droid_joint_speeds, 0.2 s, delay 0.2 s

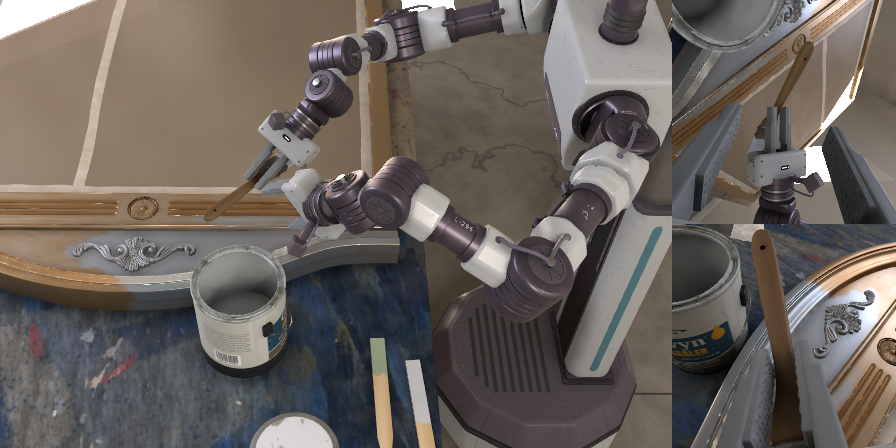R joints 67 10 -56 80 -49 -40 -121, 704 108 229, 65 52 -56, 74 -61 30, 18. L joints 99 59 -75 90 -64 14 3, 636 269 352, 52 -54 -66, 57 -36 74, 66. Torso joints 690. Camera 571 1236 1462, -2 -64 -77, -100 1 2

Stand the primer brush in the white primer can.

[0.11, 0.14, -0.13, 0.17, 0.05, 0.20, -0.45, 1.00, -0.10, -0.36, -0.08, -0.45, 0.01, 0.02, 0.12, 0.36, 0.000]
